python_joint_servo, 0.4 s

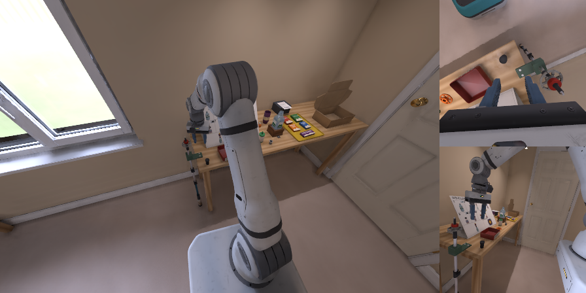R joints -10 30 98 0 51 28, 602 99 191, 1 0 -100, 29 96 0, 44. Torso joints 466. Camera 2 131 749, 68 -16 -71, -23 -97 0
arm.servo_j([-0.182, 0.527, 1.707, -0.005, 0.897, 0.481])
arm.gripper.move(0.044)
torso.move(0.466)

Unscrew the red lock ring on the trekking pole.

arm.servo_j([-0.267, 0.614, 1.449, 0.001, 1.072, 0.865])
